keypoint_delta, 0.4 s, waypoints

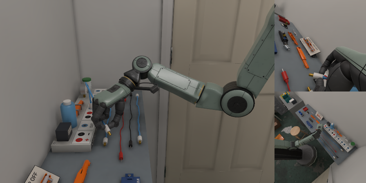R -115 399 650, -24 95 -22, -72 -32 -61, 2, tips 22 40 129, 25 67 130, 8 54 76, -14 52 67. Base. Camera 467, 0 37 93, 100 0 0

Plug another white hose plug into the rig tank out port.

R498479504426476556438478557t503523488i505480488m500500500r500500500 B500500500
